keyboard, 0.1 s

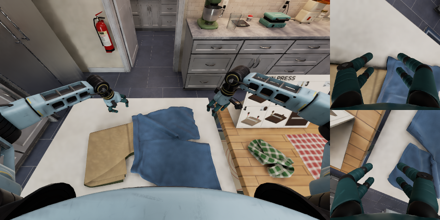R 282 498 360, 0 100 0, -86 0 -52, 51, tips 18 -34 132, 19 34 131, -19 34 131, -19 -34 131. L -273 537 413, 6 97 23, 86 -17 49, 51, tips 19 34 131, 19 -34 131, -19 -34 131, -19 34 131. Base. Head 0 54. Camera 668, 0 81 58, 100 0 0

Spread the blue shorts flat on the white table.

R> a6 f3 w6 q2 x2 L> d3 f1 k1 q3 l1 x2 index 0 -1 0 middle 0 -1 0
